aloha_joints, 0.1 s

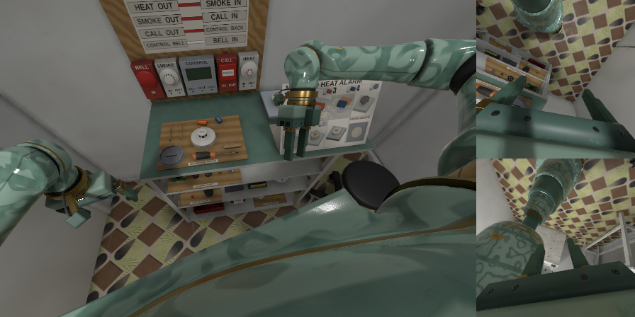R joints 86 66 -97 115 -97 112 -5, 270 -261 1136, -58 26 -78, 14 -90 -40, 44. L joints 35 44 -42 121 111 -140 109, 359 231 1050, 0 0 -100, 0 100 0, 110. Torso joints 488. Base. Camera 90 -27 1512, 50 -21 -84, -38 -92 0
[0.604, 0.766, -0.737, 2.120, 1.937, -2.441, 1.900, 1.00, 1.503, 1.144, -1.686, 2.008, -1.687, 1.963, -0.086, 0.40, 0.488, 0.000, 0.000, 0.000]

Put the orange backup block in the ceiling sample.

[0.605, 0.767, -0.737, 2.121, 1.938, -2.441, 1.900, 1.00, 1.595, 1.146, -1.721, 2.047, -1.865, 1.884, -0.152, 0.40, 0.488, 0.000, 0.000, 0.000]
